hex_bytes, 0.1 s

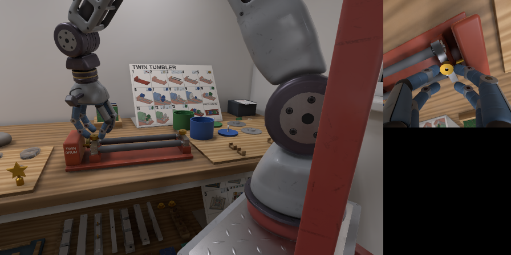R -269 205 634, 2 98 19, -100 0 9, 23, tips 19 -20 147, 18 19 146, -18 20 147, -18 -21 146. Base. Camera 290, 1 28 96, 100 -3 0

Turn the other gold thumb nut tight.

7F87F9802812815816F467FC80E8008007E97FB8007EA80080080F800800800800
